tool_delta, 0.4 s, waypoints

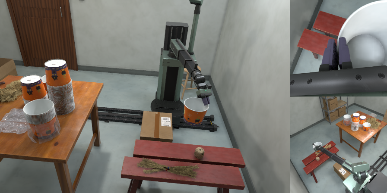R 492 865 1278, 23 63 -74, -92 -10 -37, 7. Base. Camera 1797, 3 54 84, 100 -5 0

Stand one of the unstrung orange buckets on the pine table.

R432629438484498512493 B500500500
